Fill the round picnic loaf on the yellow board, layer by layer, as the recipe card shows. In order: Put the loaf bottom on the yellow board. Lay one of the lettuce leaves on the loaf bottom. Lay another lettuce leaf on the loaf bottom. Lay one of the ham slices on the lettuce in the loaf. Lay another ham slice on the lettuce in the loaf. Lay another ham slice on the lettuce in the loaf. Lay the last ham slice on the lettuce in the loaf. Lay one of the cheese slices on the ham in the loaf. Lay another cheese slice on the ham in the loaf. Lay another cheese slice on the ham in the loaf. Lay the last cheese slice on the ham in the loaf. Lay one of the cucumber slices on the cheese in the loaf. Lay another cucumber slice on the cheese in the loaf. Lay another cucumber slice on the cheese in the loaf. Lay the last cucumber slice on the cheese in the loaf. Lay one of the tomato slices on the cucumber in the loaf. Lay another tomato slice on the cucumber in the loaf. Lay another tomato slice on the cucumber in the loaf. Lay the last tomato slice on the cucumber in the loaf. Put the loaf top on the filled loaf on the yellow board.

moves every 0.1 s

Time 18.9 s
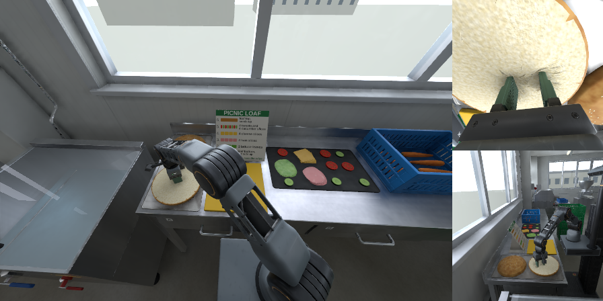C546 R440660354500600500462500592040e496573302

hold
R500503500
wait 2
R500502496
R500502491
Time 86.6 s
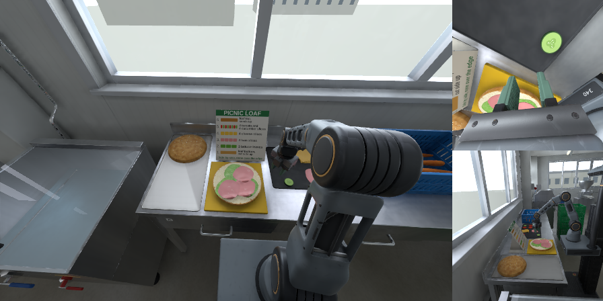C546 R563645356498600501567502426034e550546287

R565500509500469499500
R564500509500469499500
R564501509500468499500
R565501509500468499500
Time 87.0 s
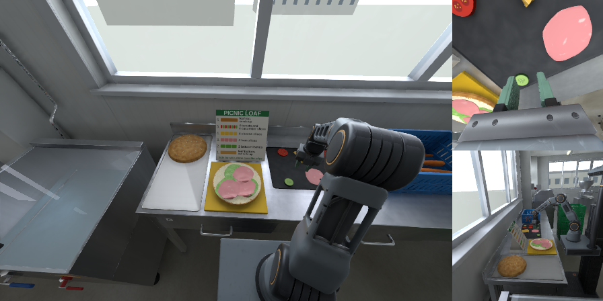C546 R591644360498600500594502465034e561551294

R564500510500469498500
R559500509500472498500
R551501507500475499500
R537501505500482499500
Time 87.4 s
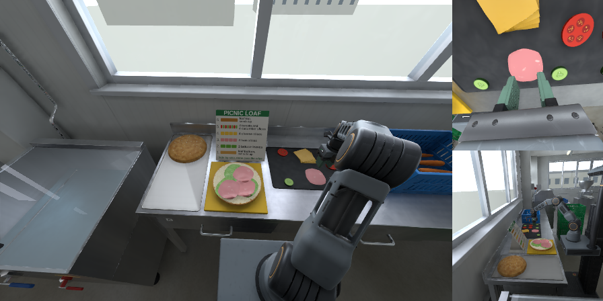C546 R616644363498600500600502507034e573560300

R523500504500488499500
R511500502
hold
hold
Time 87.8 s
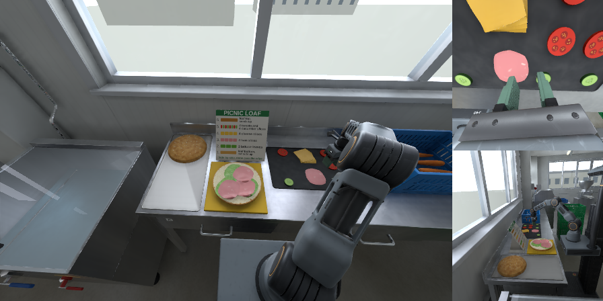C546 R623645364499600500598501518034e576563302

R500500500500500500500
hold
R500500500500501500500
R499500499500505500500
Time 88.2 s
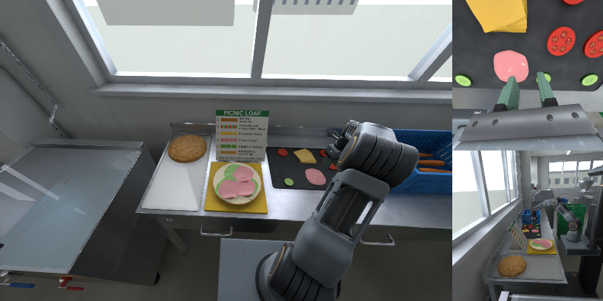C546 R623645364499600500598501517034e576563301

R499500496500511500500
R500500493500519500500
R500499491500526500500
R500500489500531500500
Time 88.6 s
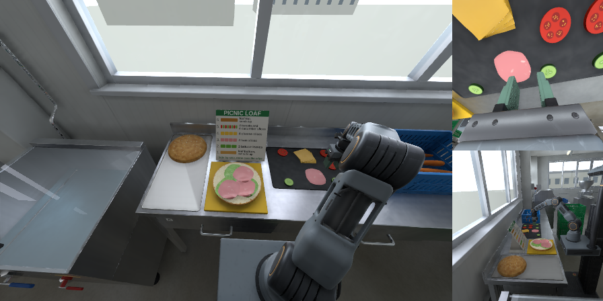C546 R623645361499600500599501484034e576561300

R500500488500533500500
R500500489501531500500
R499500491501528500500
R500499493500521500500
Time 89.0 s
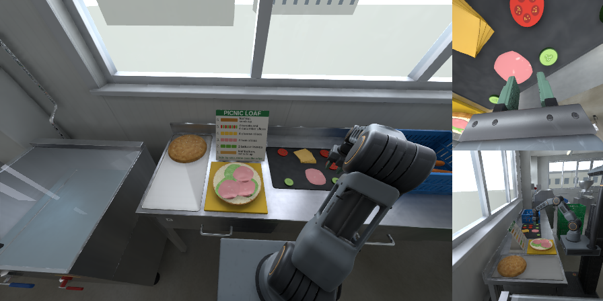C546 R623645357499600501582501443034e575558297

R500500495500513500500
hold
hold
R500499500499500500500
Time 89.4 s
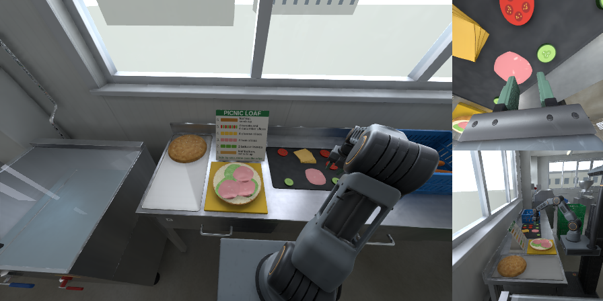C546 R623645356499600501577501436034e575558296

hold
hold
R500502500
R498512497
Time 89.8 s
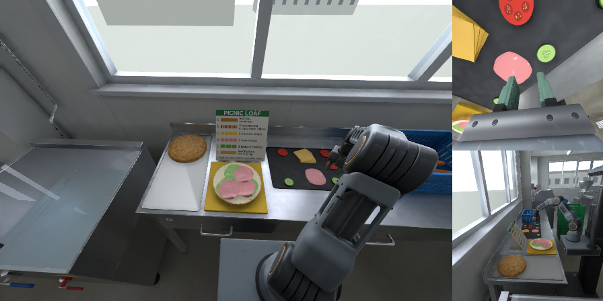C546 R623645356500600500577501436034e575558296

R495524493
R495530493
R496531494
R497528496
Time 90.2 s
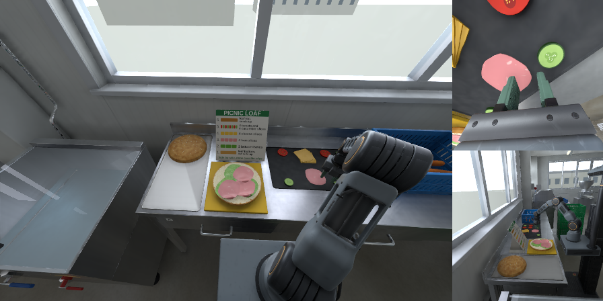C546 R621657353499600500577500436034e576560298

R498524498
R500514500
R500507500
R500503500
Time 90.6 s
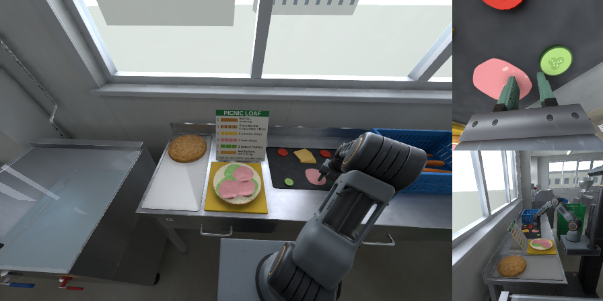C546 R620663353499600501577501436034e578562300

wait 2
R499502501500500500489
R497502503
R496502504500500500479
R495502504
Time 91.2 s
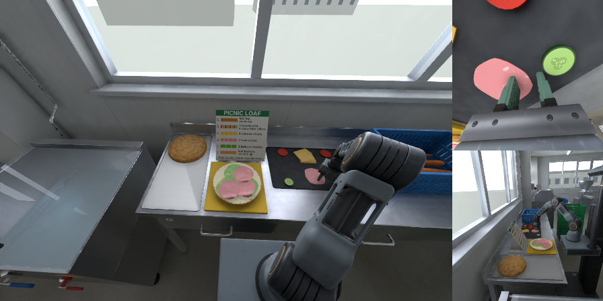C546 R619663353499600501577501436029e578562300

R495502504500500500477
R496502503
R497502502
R498502501499500499497
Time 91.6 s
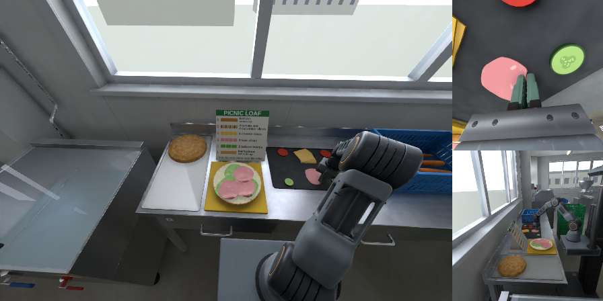C546 R618663355499600501577502436004e577562301

hold
R499502500500500500500
R499502500500500500508
hold
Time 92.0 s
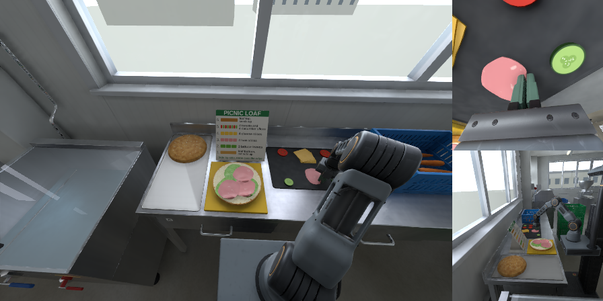C546 R617663355500600501577501436003e577562301

hold
hold
hold
hold
hold
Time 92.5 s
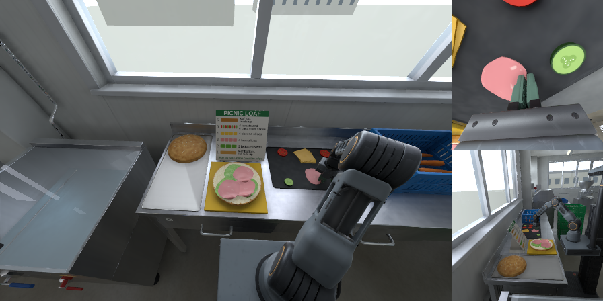C546 R617663355500600501577501436003e577562301

R497489501
R493477501
R489462501
R483452502500501501500
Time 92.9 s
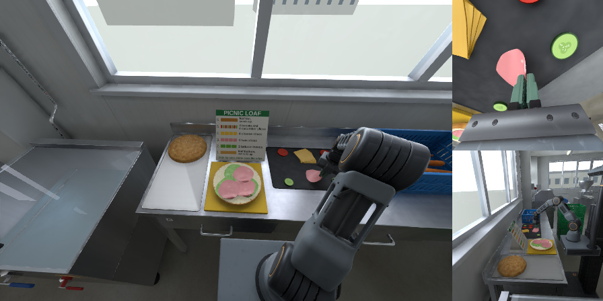C546 R614651355500600501577501436003e573558297

R471453505500504501500
R458462508500507500500
R446477512500510500500
R438489513500512501500
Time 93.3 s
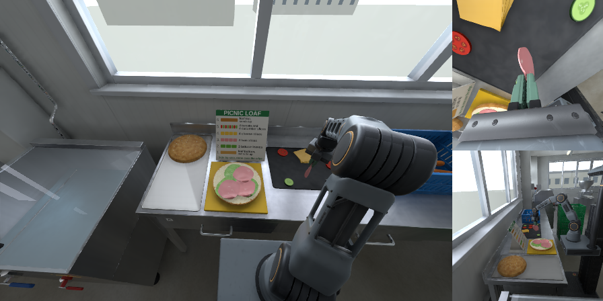C546 R597637359500600501570501429003e561550291

R436494514500513501500
R435495514500513501500
R434495514500513501500
R434495514500514501500
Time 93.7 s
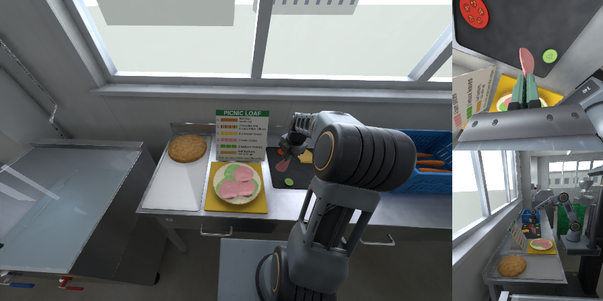C546 R565634365500600501553501415003e551547290

R434495514500514501500
R435495514500513501500
R435495515500513501500
R434495515501513501500
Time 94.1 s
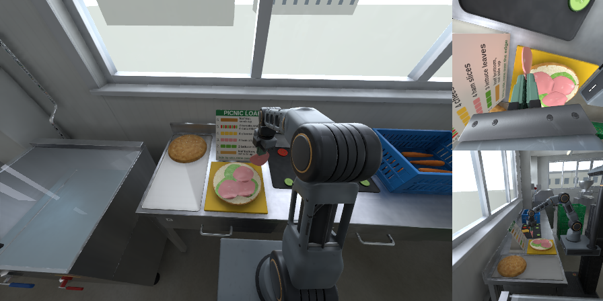C546 R537632371500600500534500406003e542548292

R434496514501513501500
R434496514500513501500
R435496513500513501500
R439499507500513501500
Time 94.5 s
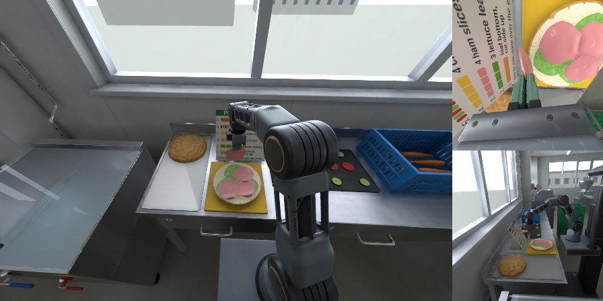C546 R508630376500600501515501401003e532552298

R460508487500509501500
R484518467500504500500
R498524461
R501527464
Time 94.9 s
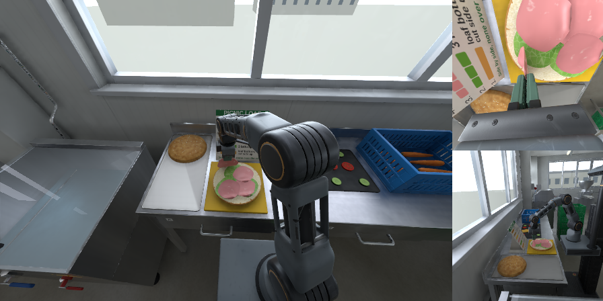C546 R501638363500600501509501400003e529550293

R502529466
R503527467
R503522472
R502516480
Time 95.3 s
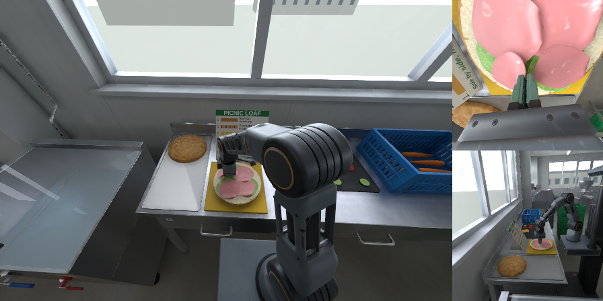C546 R502649350500600501509501400003e530547288

R501508490
R501502497
R500500500
hold
R500500500500500500530
hold
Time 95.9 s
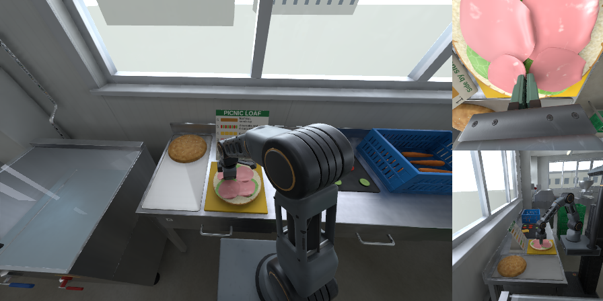C546 R503651348500600501509501400003e530547288

hold
hold
hold
hold
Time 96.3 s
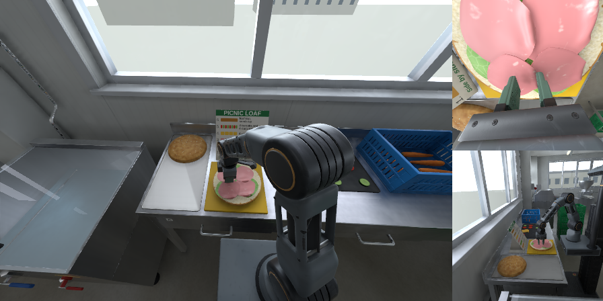C546 R503651348500600501509501400033e530547288

hold
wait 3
R502488501
R508477503
R528480510501499501500
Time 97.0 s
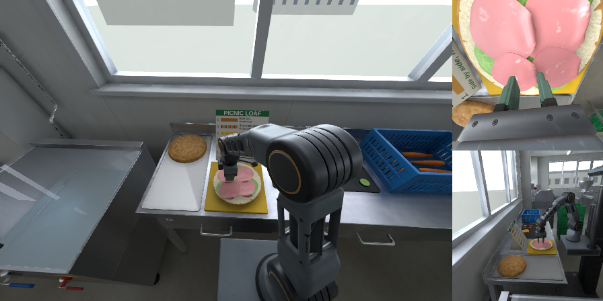C546 R504645349500600501509501400033e531546285

R548489517500497500500
R559496520500497500500
R562499521500496500500
R563500522500496499500
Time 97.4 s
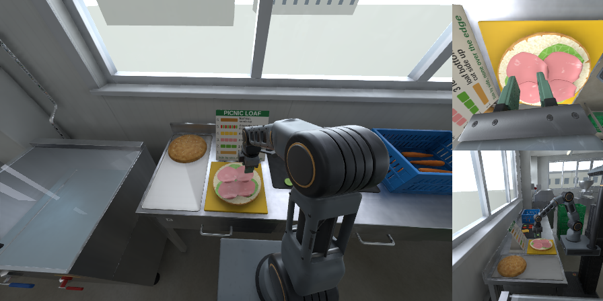C546 R528642357499600501514501401033e539546287

R563500523500496499500
R562500522501496499500
R563501521501495499500
R563501522500495499500
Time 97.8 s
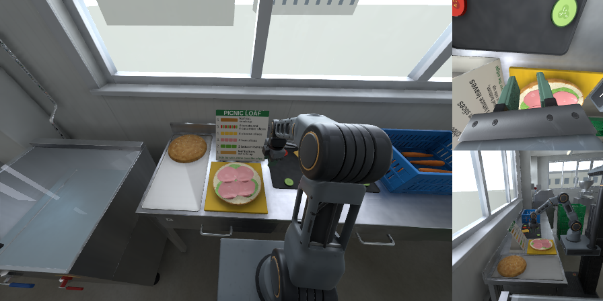C546 R555642367499600502521502402033e547549294

R562501522500496500500
R563501522500496500500
R564500522501496499500
R563500522501496499500
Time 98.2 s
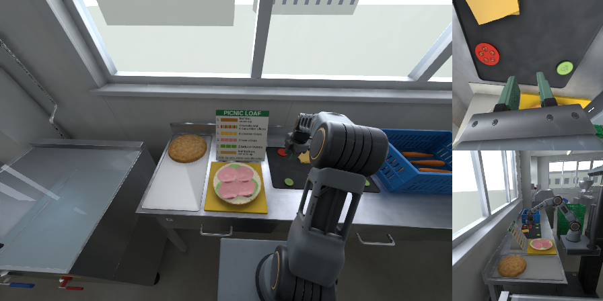C546 R582642376499600502527502404033e558556303

R562501522500495499500
R561502522500495499500
R557501520501496500500
R544501515
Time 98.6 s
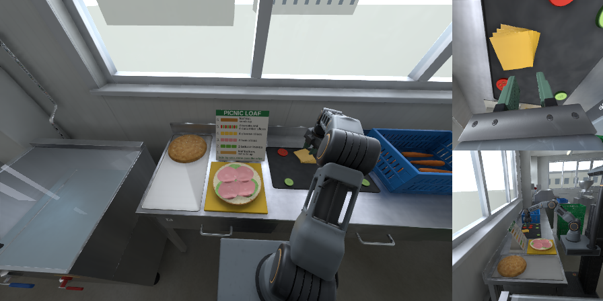C546 R608642386498600502533503406033e572570312

R529501510500498499500
R513501506
hold
R500500500
